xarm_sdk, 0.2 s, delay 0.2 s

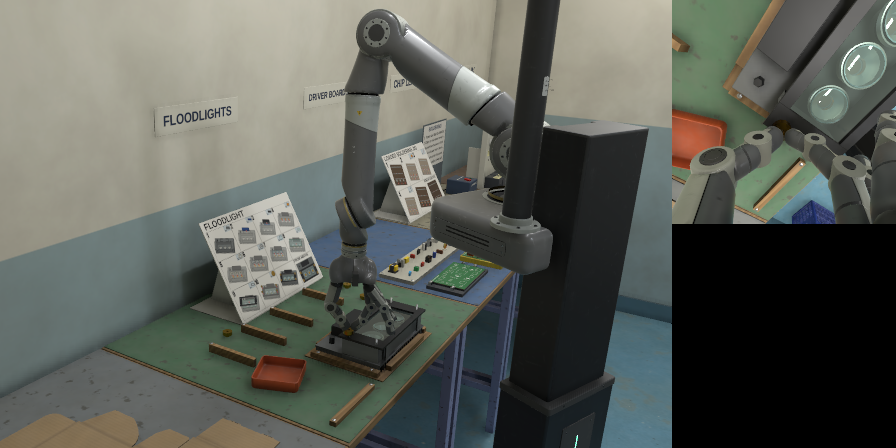R 350 201 114, 0 0 -100, -54 -84 0, 0, tips 0 -13 176, 30 107 171, 0 11 178, -30 95 176. Base. Camera -789 1114 830, 76 -57 -31, -59 -81 4
arm.set_servo_cartesian([349.5, 200.9, 114.2, 179.8, -0.1, -32.4])
arm.set_gripper_position(3)
arm.move_thumb(0.0, -13.0, 175.8)
arm.move_index(30.3, 107.1, 170.9)
arm.move_middle(0.0, 10.8, 178.4)
arm.move_ring(-30.3, 94.5, 175.8)
base.move(0.0, 0.0, 0.0)

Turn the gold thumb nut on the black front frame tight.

arm.set_servo_cartesian([350.7, 203.4, 113.1, 180.2, -0.4, -81.6])
arm.set_gripper_position(0)
arm.move_thumb(0.0, 1.1, 168.8)
arm.move_index(30.3, 111.1, 167.9)
arm.move_middle(0.0, -12.1, 166.5)
arm.move_ring(-30.3, 100.5, 173.8)
base.move(-0.1, 0.0, 0.0)
